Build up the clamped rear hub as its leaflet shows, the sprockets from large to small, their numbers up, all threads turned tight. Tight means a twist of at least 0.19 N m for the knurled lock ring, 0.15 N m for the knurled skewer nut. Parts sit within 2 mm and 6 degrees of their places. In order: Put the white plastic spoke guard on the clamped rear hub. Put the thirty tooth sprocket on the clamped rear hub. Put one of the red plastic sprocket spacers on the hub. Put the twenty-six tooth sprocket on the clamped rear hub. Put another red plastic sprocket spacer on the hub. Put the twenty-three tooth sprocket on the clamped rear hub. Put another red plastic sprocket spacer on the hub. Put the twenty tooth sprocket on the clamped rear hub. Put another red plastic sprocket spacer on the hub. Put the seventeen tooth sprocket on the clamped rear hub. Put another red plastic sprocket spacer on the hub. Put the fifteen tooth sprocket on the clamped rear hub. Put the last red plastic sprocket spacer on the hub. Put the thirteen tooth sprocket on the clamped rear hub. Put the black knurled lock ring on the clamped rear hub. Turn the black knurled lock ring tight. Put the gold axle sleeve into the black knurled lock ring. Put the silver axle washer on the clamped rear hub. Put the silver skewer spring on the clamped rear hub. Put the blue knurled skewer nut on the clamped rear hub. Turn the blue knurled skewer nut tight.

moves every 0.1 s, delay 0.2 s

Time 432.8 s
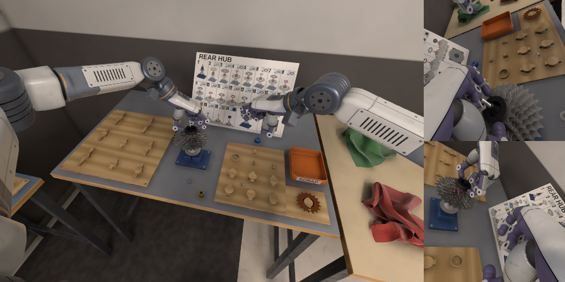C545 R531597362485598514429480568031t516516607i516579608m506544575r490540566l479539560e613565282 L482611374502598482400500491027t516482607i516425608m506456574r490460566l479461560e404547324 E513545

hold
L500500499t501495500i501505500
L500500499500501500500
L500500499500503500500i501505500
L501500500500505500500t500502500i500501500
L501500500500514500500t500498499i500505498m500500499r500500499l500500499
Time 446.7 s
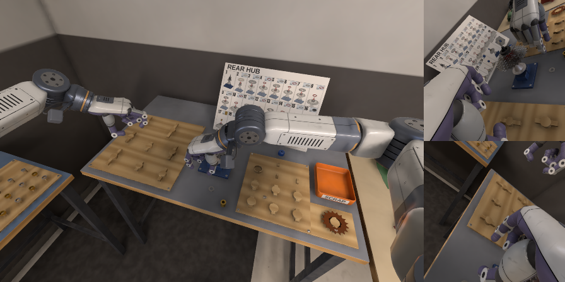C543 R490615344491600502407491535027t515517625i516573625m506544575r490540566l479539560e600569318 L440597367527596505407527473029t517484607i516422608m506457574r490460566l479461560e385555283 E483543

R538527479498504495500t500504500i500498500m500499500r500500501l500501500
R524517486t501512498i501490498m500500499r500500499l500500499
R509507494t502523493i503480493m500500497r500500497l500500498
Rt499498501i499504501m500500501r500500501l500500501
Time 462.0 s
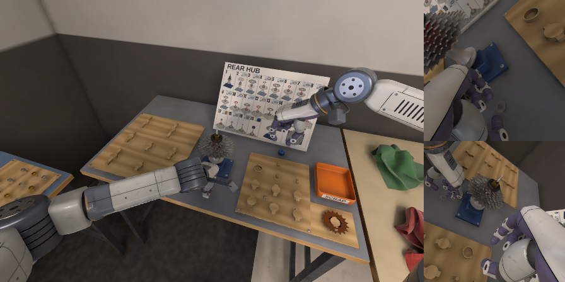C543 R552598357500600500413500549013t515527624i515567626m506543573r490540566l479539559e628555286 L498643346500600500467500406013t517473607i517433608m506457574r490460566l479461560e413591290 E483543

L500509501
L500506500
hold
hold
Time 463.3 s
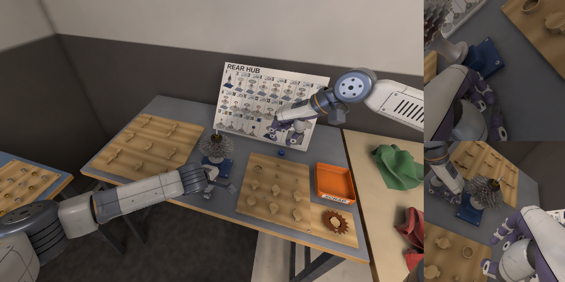C543 R552598357500600500413500549013t515527624i515567626m506543573r490540566l479539559e628555286 L499650349500600500467500406007t517470606i518439607m506457573r490460566l479461559e415594289 E483543

Lt501496498m500500497r500500497
Li501506497m500500497l500500498
Lm500500497r500500497l500500498
Lt501495497m500500497l500500498
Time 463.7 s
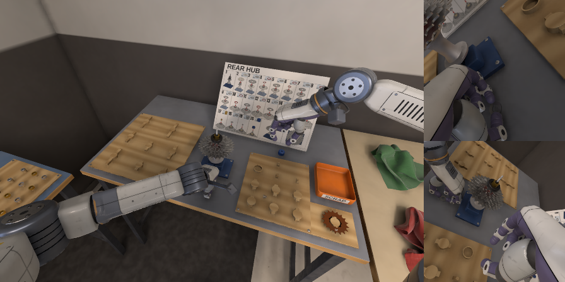C543 R552598357500600500413500549013t515527624i515567626m506543573r490540566l479539559e628555287 L499650349500600500467500406006t518469606i518439608m506457569r490460562l479460555e415594290 E483543

Lm500500497r500499497l500499498
hold
Lm500499498l500499498
L500500500r499499499
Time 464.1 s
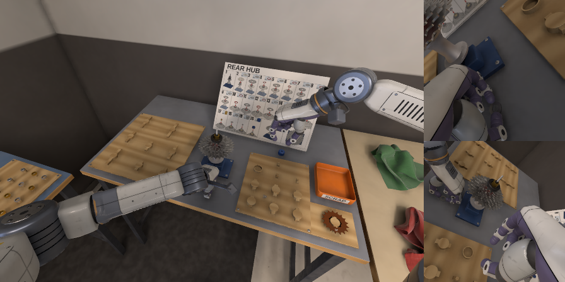C543 R552598357500600500413500549013t515527624i515567626m506543573r490540566l479539559e628555287 L499650349500600500467500406006t518469606i518439607m506457565r491460558l479460553e415594290 E483543

L500497500
L500492499t500497498i501506498m500499499r499499499l500499499e498493503
L499485497t500499499i501503499r500498499
L498478491t499500499m500500501r500499500l500500501
L496473483r500500501
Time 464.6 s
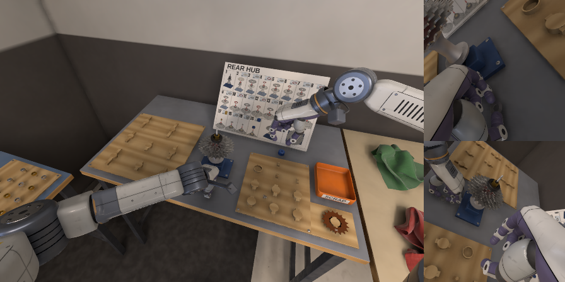C543 R552598357500600500413500549013t515527624i515567626m506543573r490540566l479539559e628555286 L499649348500600500467500406007t518469606i518439608m506455563r490459557l478459551e415593290 E483543

L496466481500501500500t499498499i500505499m500501502
L496458486500503500500t500497499r500500501e487479504
L498451493500505500500t500496499i500505498
L500447497499506500500t500495498i501506497m500499499r500499499
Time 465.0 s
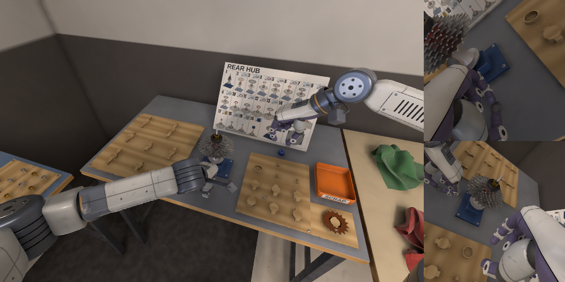C543 R552598357500600500413500549013t515527624i515567626m506543573r490540566l479539559e628555286 L497639343500600500467500406007t518469606i518439608m506456564r490458557l478459552e410589290 E483543

L500445499499507500500l501500499
L500444501500507500500m500499498
L502447508500508500500e499467509
L504451518500508500500
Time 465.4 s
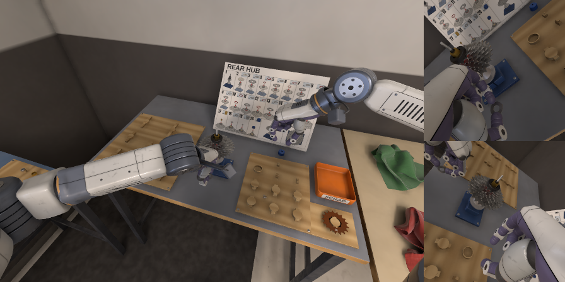C543 R552599357500600500413500549013t515527624i515567626m506543573r490540566l479539559e628555286 L497618341500600500460500409007t518469607i518439608m506455564r490457557l478459552e407578293 E483543

L507461532500509500500
L509476544499508500500
L510489552499508500500
L510497555500507500500t500495497r500499499
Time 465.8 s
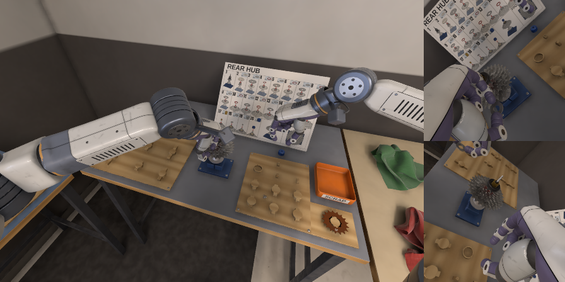C543 R552598357500600500413500549013t515527624i515567626m506543573r490540566l479539559e628555287 L498598348500600500449500414007t518469607i518439608m506455563r490457557l479459551e409566297 E483543

L509504549501506500500t500494496i501507496
L508511539501504500500i501508496e527498507
L505513525501503500500e517498504
Lt500494497e507498502
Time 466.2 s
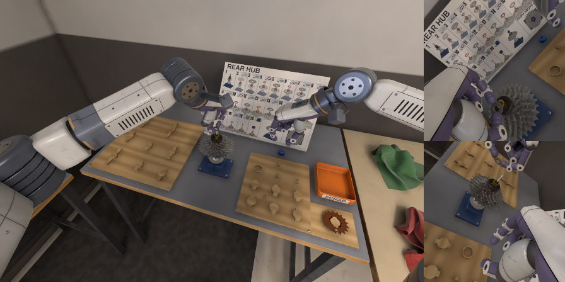C543 R552598357500600500413500549013t515527624i515567626m506543573r490540566l479539559e628555286 L502595368500600499441499419007t518469607i518439609m506455563r490457556l479459551e422563302 E483543

L500503503
hold
hold
hold
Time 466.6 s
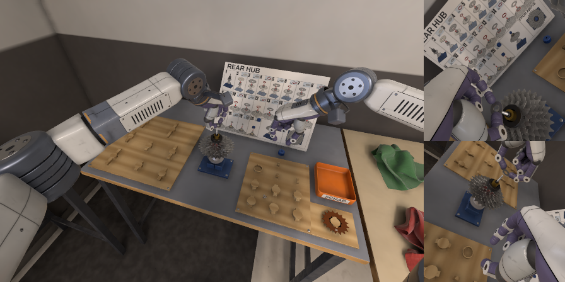C543 R552598357500600500413500549013t515527624i515567626m506543573r490540566l479539559e628555286 L504599374500600499438499421007t518469607i518439609m506455563r490457556l479459551e426562303 E483543

hold
hold
L499500500
hold
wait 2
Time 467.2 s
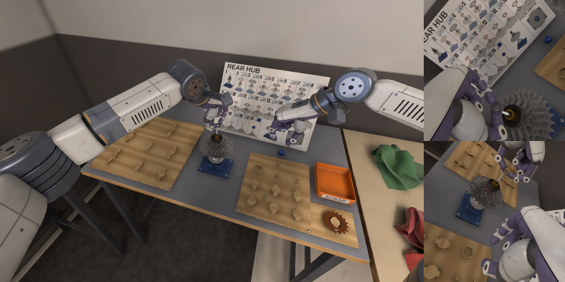C543 R552598357500600500413500549013t515527624i515567626m506543573r490540566l479539559e628555286 L504599375500600500439500421007t518469607i518439609m506455563r490457556l479459551e426563303 E483543

L500507500496500499500e501497500
L499514501492500499500e506493502
L500518502488499503500e517489503
L501517503488499506500e526486505
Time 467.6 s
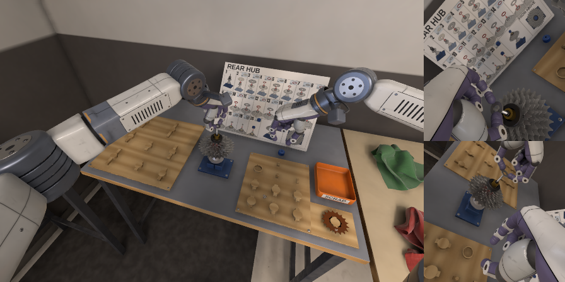C543 R552598357500600500413500549013t515527624i515567626m506543573r490540566l479539559e628555286 L504600374500600496439497421007t518469607i518439609m506455563r490457556l479459551e426562303 E483543

L502513502492500506500
L501509501
L500506499
L498504499
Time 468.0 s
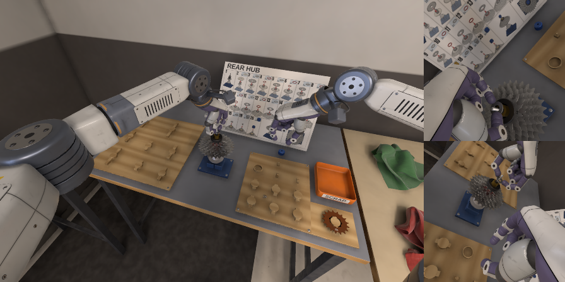C543 R552598357500600500413500549013t515527624i515567626m506543573r490540566l479539559e627555286 L503606375494598483440483422007t518469607i518439609m506455563r490457556l479459551e434558304 E483543

hold
L499502499
L500501499501500499500
L499501499503500497500
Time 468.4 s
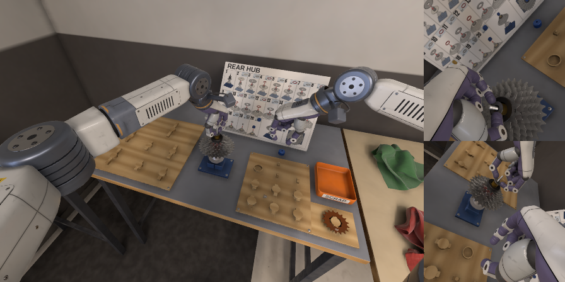C543 R552598357500600500413500549013t515527624i515567626m506543573r490540566l479539559e628555286 L503608374494598483440483422007t518469607i518439609m506455563r490457556l479459551e435558304 E483543

L499501499506500495500
L498501499509500494500
L499501499508500494500
L500501499506500495500
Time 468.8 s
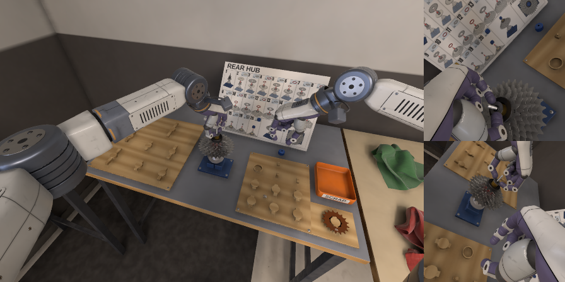C543 R552598357500600500413500549013t515527624i515567626m506543573r490540566l479539559e628555286 L503608374497599487439488421007t518469607i518439609m506455563r490457556l479459551e431560304 E483543

L500501500504500497500
hold
hold
hold
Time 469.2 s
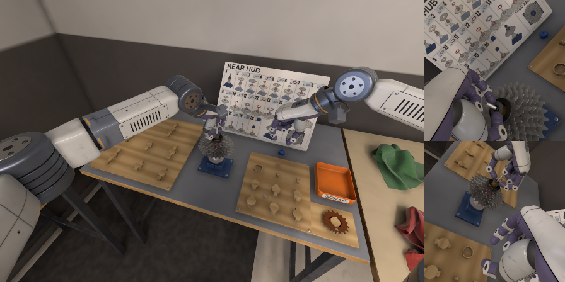C543 R552598357500600500413500549013t515527624i515567626m506543573r490540566l479539559e628555286 L503608375504600497439500421007t518469607i518439609m506455563r490457556l479459551e424563302 E483543

Lt500495498i501506497
Lt500498499i501502499
Lt500501500i500499500
Lt500504500i500497500
Lt500506500i499494500
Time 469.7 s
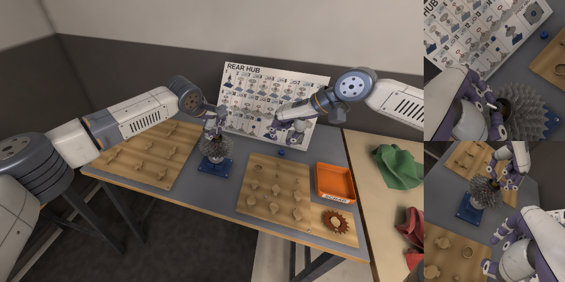C543 R552598357500600500413500549013t515527624i515567626m506543573r490540566l479539559e628555286 L503608375504600497439500421007t518469607i518439609m506455563r490457556l479459551e424563302 E483543

Li499493499m500501505r500502503l500500503
Lm500502507r500501503l500501503
Lm500502507r500502506l501502506
Lm500500506r500501503l500502504
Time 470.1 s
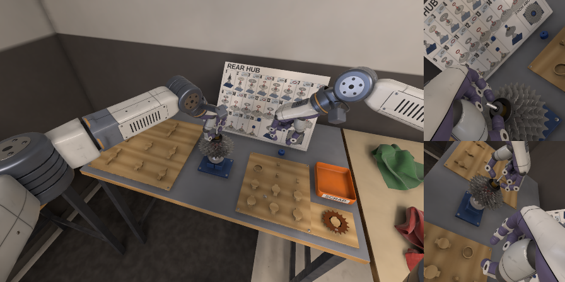C543 R552598357500600500413500549013t515527624i515567626m506543573r490540566l479539559e628555286 L503608375504600497439500421015t518474607i517434608m506455564r490457557l479459552e424563302 E483543

Lm500500505l500500503
Lr500500502l500500502
Lt499500499
Ll500500502
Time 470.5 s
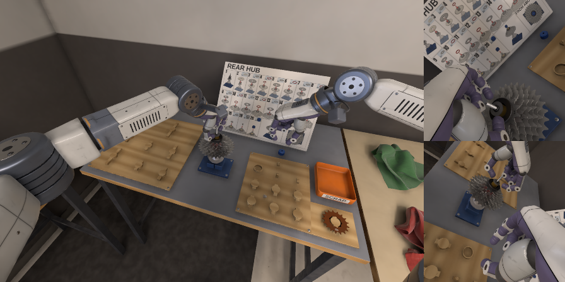C543 R552598357500600500413500549013t515527624i515567626m506543573r490540566l479539559e628555286 L503608375504600497439500421016t518475607i517431608m506457573r490459562l478461557e424563302 E483543

Lr500500502
Rt500499500i499502500
Rt500491502i499511502
Rt500477502i499525501 Lr500501501
Rt500467499i500532498m500500501
Rt500470497i501527496 Ll501501500
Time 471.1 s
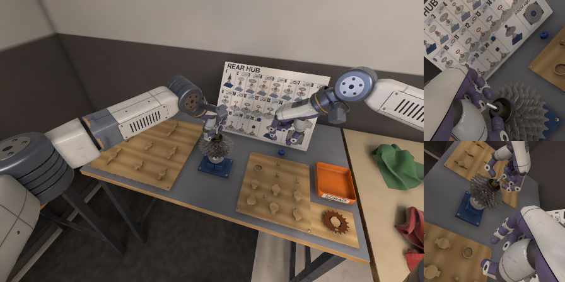C543 R552598357500600500413500549017t515525625i515570626m506543574r490540566l479539559e628555286 L503608375504600497439500421016t517475606i517431608m506457574r490459565l478460559e424563302 E483543

Ri501515497 Lr500500501
hold
hold
hold
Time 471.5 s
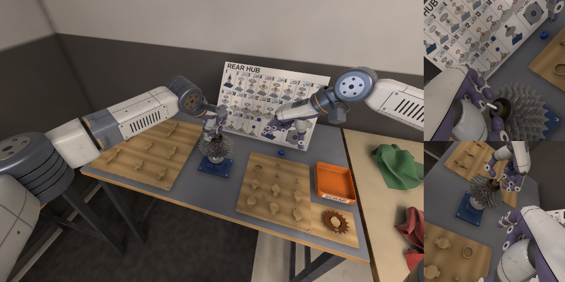C543 R552598357500600500413500549069t515490624i515605624m506543574r490540566l479539559e628555286 L503608375504600497439500421016t517475606i517431608m506457574r490460566l479461560e424563302 E483543

R498511493500513500500t500511501i500489502 L500492500
R495523486500526500500 L499484500500501499500
R493529480500532500500t500513500i500487500 L492474500501502498500
R493528480500533500500t500510495i500489492 L480471500503504497500
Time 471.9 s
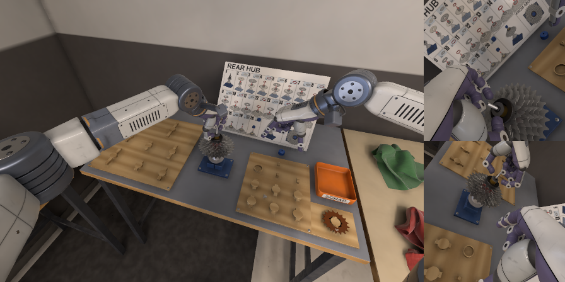C543 R551601356500600500419500558062t515494624i515599625m506543574r490540566l479539559e628555285 L503607374504600497439500421016t517475606i517431608m506457574r490460566l479461560e424562302 E483543

R492528481500533500500t500512489i500489488 L462480500506507495500e462500488
R492529482500533500500t501512484i501489484 L448493500509510492500e450514480
R491529483500533500500t501510487i501490489 L440501500510511491500e447523473
R492529482500534500500t501512492i501490494 L439501500510511490500e453526471
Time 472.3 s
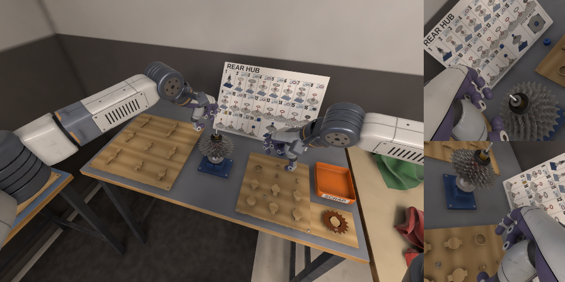C543 R548613348500600500452500588038t515510617i516583616m506543574r490540566l479539559e629555282 L493598375509600502433508426016t517475606i517431608m506457574r490460566l479461560e416560301 E483543

R493529482500534500500t501510497i501490499 L440501500510512491500e461526471
R494528483501533500500t501510499i501492500 L442501500510512491500e469524473
R494529483500533500500t500504498i501496498m500500499r500500499l500500499 L440502500511512491500
R494527484500531500500t500498500i501496500m500501500r500501500l500500501 L443502501510511492500
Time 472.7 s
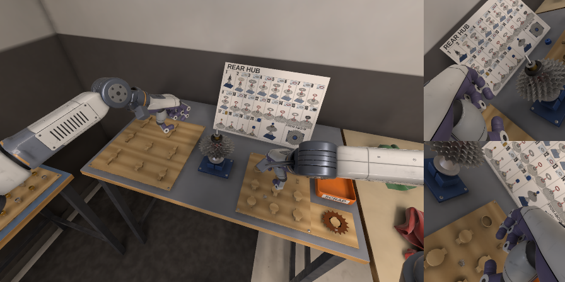C543 R545625341500600500496500600018t517523607i517570608m506543574r490540566l479539559e626560289 L470598376524596514425527440016t517475606i517431608m506457574r490460566l479461560e397570290 E483543

R495518489500521500500t500502500i500496499r500501500l500500501 L463502500507507495500
R498507496t501506498i502488496m500500498r500500498l500500499 L486500500503503498500
Rt500502500i500499500m501500500r500499500l500500499
Rt500503499i500498500
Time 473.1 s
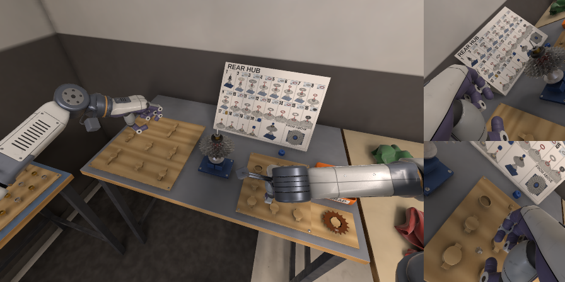C543 R543633335500600500530500596014t517525606i518565607m506544574r490541566l479539560e618571300 L452598376535591521422541453016t517475606i517431608m506457574r490460566l479461560e390578281 E483543

Rt500500502i499505503m500500501l500500501
hold
hold
R499500500 L500500500
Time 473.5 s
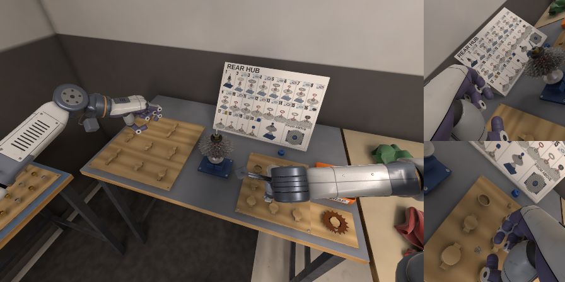C543 R543633335500600500531500595008t517530606i518562607m507544574r490540566l478539559e617571300 L452598376535591521422541453016t517475606i517431608m506457574r490460566l479461560e389578281 E483543

R499500500
hold
hold
R501515504
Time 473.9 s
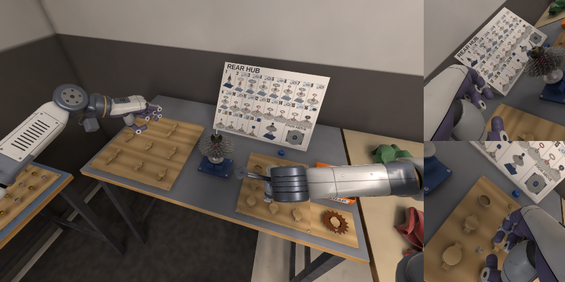C543 R543633335500600500531500595009t517530607i518564608m506544574r490540566l478539560e617572301 L452598376535591521422541453016t517475606i517431608m506457574r490460566l479461560e389578281 E483543

R502529508500499499500
R503533507
R502525505500499500500
R501518502
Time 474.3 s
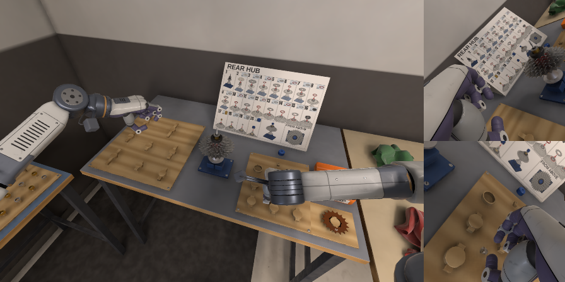C543 R543641337501600500530500595009t517530607i518564608m506544574r490540566l478539560e616574301 L452598376535591521422541453016t517475606i517431608m506457574r490460566l479461560e389578281 E483543

R500513501e498502502
R500509500
R500505501
hold
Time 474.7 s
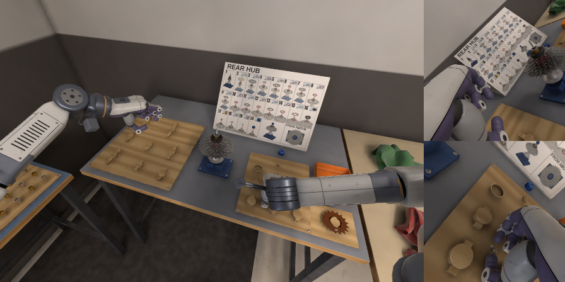C543 R544648338500600500530500595009t517530607i518564608m506544574r490540566l478539560e616576301 L452598376535591521422541453016t517475606i517431608m506457574r490460566l479461560e389578281 E483543

hold
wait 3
R501500499
hold
hold
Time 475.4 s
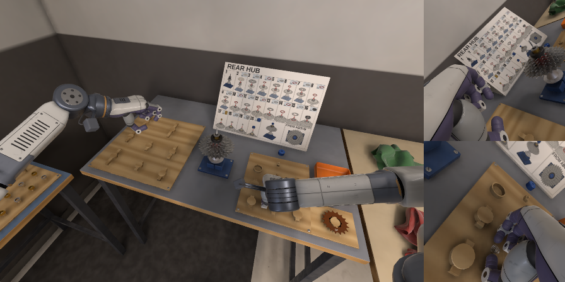C543 R544648338500600500530500595009t517530607i518564608m506544574r490540566l478539560e615576301 L452598376535591521422541453016t517475606i517431608m506457574r490460566l479461560e389578281 E483543

hold
Rt500505500i500495500
hold
Ri500495500
Ri501495500
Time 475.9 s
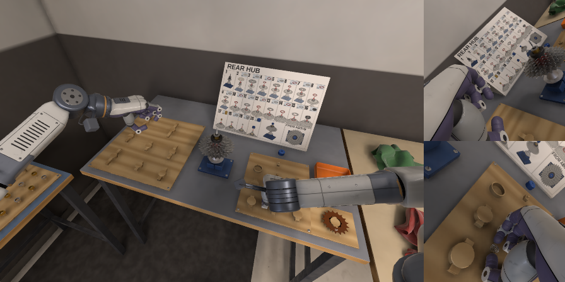C543 R544648338500600500530500595006t517532607i518562608m506544574r490540566l478539560e616576301 L452598376535591521422541453016t517475606i517431608m506457574r490460566l479461560e389578281 E483543

Ri501495500
Rt500498499i500498499
Rt500500498i500498498m500500498r500501498l501500498
Ri500499498m500500497r500500497
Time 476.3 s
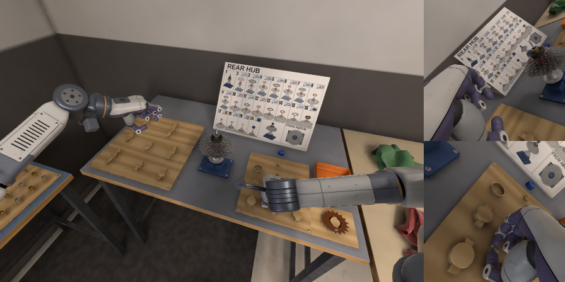C543 R544648338500600500530500595002t517534607i519557609m506543574r490540566l478539560e616576301 L452598376535591521422541453016t517475606i517431608m506457574r490460566l479461560e389578281 E483543

Rt501504499i501497499m500500497r500500497l501500497
Rm500500497r500500497
Rm500500497l500500498
Ri500497499m500500497r500501498l500501498
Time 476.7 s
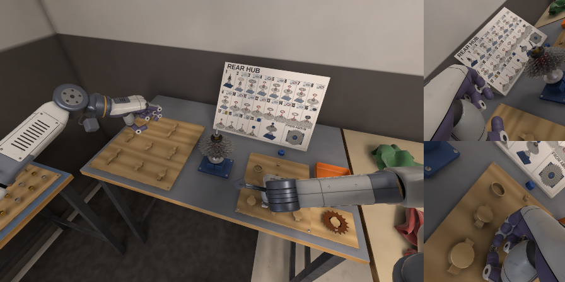C543 R544648338500600500530500595002t518534606i519557608m506544571r490540563l479539557e615576301 L452598376535591521422541453016t517475606i517431608m506457574r490460566l479461560e389578281 E483543

Rt500504498r500501498
Rm500501498l500501498
hold
Rt500503499r499501499
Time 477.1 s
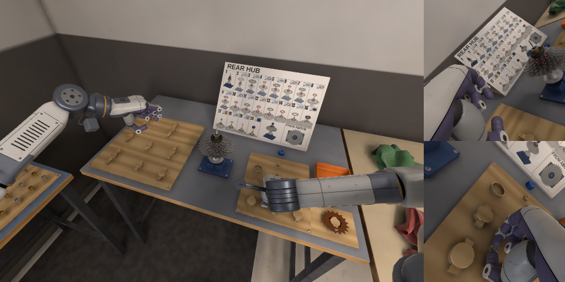C543 R544648338500600500530500595001t518534606i519557608m506544567r490541560l479540555e616576301 L452598376535591521422541453016t517475606i517431608m506457574r490460566l479461560e389578281 E483543

R500499500 L507502501493497500500
R500496500 L520505501482491500500
R501488501i500497499 L531508501474486501500
R501479502 L535509501471483502500
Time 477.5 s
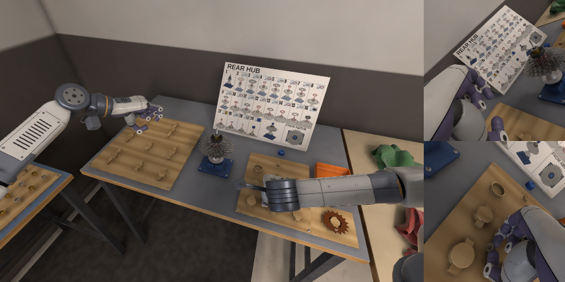C543 R544648338500600500530500595000t518536606i519555608m506545566r490541559l478541554e616576301 L453599376535592516423538449016t517475606i517431608m506457574r490460566l479461560e390578282 E483543

R501471507499499503500t500501499i500498499 L534510501470483502500e525478523
R500468515499497509500t500501500 L533510501470483501500e530480524
R500472519499496511500t499503501i500498501m500499508r500499507l500498506 L527508501475486501500
R501484512 L515504501486492500500
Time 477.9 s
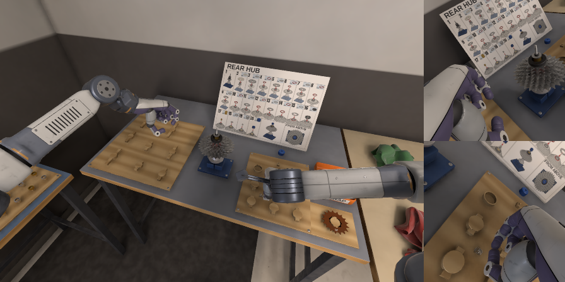C543 R544639340498600499529501596000t518538605i519553607m506544566r490541559l478541554e617573300 L466603375532594485437510423016t517475606i517431608m506457574r490460566l479461560e398570290 E483543

Rt500503501 L504501500
Rt500504501
Rt501502499i501497498m500501500r500500499l501501500
Ri501496498m500500497r500500497l501501498
